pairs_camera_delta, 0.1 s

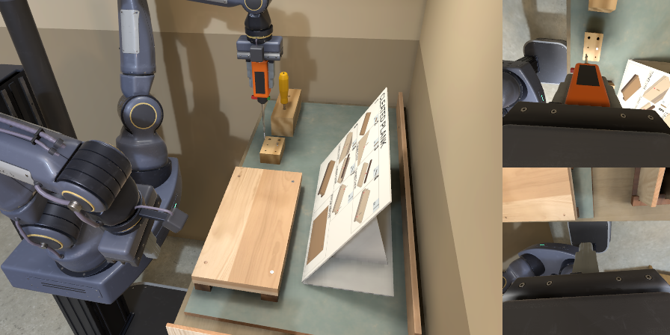R -164 136 715, 12 56 82, -20 82 -54, 0. L 28 -228 1159, 6 79 61, 97 9 -21, 42. Base. Camera 798, -6 -79 -61

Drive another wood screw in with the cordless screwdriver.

R: position x=+0 y=+0 z=+0 grip=+1 | L: position x=-26 y=+21 z=-41 rotation rx=+0.0 ry=+0.0 rz=+0.1 grip=-10 | base forward=+0 left=+0 turn_left=+0.0
